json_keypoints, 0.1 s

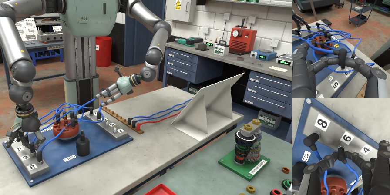R 565 -460 79, -7 4 -100, -71 -71 2, 10, tips 0 -14 143, 23 89 140, 0 13 146, -23 78 145. L 477 -109 199, -52 -70 -48, -80 59 0, 9, tips 0 16 129, 23 -78 145, 0 -11 131, -23 -78 145. Base. Camera 1455 -569 672, -74 54 -41, 56 82 6
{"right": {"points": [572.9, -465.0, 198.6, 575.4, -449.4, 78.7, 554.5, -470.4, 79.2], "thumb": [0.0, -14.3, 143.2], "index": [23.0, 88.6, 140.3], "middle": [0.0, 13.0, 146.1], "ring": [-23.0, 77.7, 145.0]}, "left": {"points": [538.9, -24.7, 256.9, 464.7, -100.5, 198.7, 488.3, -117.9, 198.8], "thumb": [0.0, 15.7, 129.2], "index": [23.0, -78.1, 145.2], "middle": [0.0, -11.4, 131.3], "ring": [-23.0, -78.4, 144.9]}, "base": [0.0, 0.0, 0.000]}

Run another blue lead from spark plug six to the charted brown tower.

{"right": {"points": [572.4, -465.1, 201.9, 571.8, -453.0, 82.1, 557.7, -467.2, 82.4], "thumb": [0.0, 6.7, 133.2], "index": [23.0, 88.4, 140.4], "middle": [0.0, -22.0, 125.1], "ring": [-23.0, 77.1, 145.8]}, "left": {"points": [537.4, -23.6, 257.7, 467.2, -102.2, 199.5, 483.3, -114.1, 199.6], "thumb": [0.0, 5.9, 123.2], "index": [23.0, -78.8, 144.7], "middle": [0.0, 5.2, 120.9], "ring": [-23.0, -78.6, 145.0]}, "base": [-0.2, 0.0, 0.000]}
